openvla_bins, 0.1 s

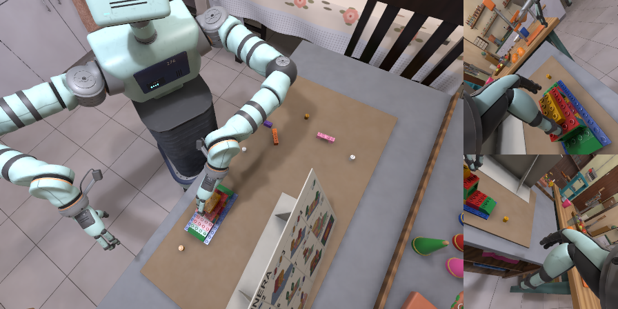R -341 210 666, 6 44 90, 51 76 -40, 76, tips 12 -5 104, 17 84 105, 3 84 105. L -70 129 718, 5 45 89, 46 -80 38, 80, tips 12 6 104, 18 -85 105, 3 -86 105. Base. Camera 819, -6 -44 -90

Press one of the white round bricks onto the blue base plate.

128 128 128 128 128 128 242 128 128 128 128 128 128 128 128 128 128 128 128 128 128 128 244 128 128 128 128 129 128 128 128 128 128 128 128
